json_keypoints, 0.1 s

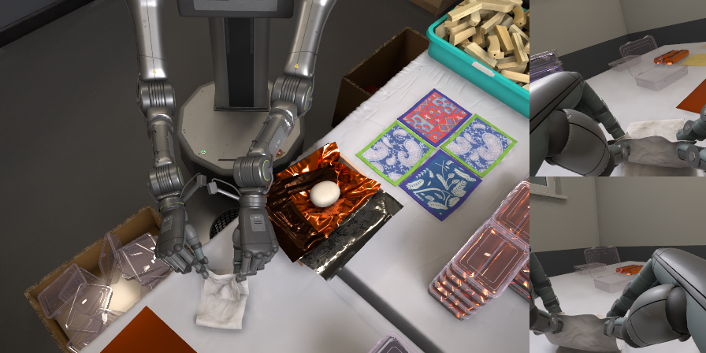R 937 -58 815, 57 56 -60, 82 -30 49, 0, tips 18 47 149, 21 62 150, 8 54 74, -12 51 67, -26 50 60. L 944 26 816, 46 -24 -86, -87 -33 -37, 0, tips 19 -48 146, 20 -66 147, 8 -54 74, -12 -51 67, -26 -49 61. Camera 1337 61 1842, -55 2 -84, 1 100 2
{"right": {"points": [868.9, -125.5, 887.6, 928.9, -55.2, 810.3, 945.2, -61.2, 820.1], "thumb": [18.5, 46.7, 149.3], "index": [21.2, 61.5, 149.7], "middle": [7.8, 53.9, 74.3], "ring": [-11.9, 51.1, 66.6], "little": [-26.1, 49.7, 60.4]}, "left": {"points": [888.9, 55.0, 919.1, 935.1, 22.4, 812.7, 952.4, 29.1, 820.1], "thumb": [18.6, -48.5, 145.7], "index": [19.5, -66.2, 147.0], "middle": [8.1, -53.9, 74.4], "ring": [-11.9, -51.3, 66.5], "little": [-25.8, -49.3, 60.5]}}

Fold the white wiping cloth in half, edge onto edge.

{"right": {"points": [892.4, -133.4, 902.4, 950.8, -57.9, 829.0, 967.4, -65.2, 837.4], "thumb": [19.2, 65.6, 143.1], "index": [22.8, 45.2, 143.7], "middle": [7.8, 53.3, 74.5], "ring": [-12.4, 50.6, 67.0], "little": [-25.6, 49.6, 60.5]}, "left": {"points": [907.2, 65.5, 931.6, 956.6, 20.1, 831.6, 973.5, 28.5, 838.1], "thumb": [18.8, -54.2, 143.5], "index": [20.4, -60.9, 144.9], "middle": [8.0, -53.1, 74.9], "ring": [-12.0, -51.6, 66.2], "little": [-25.1, -48.8, 61.4]}}
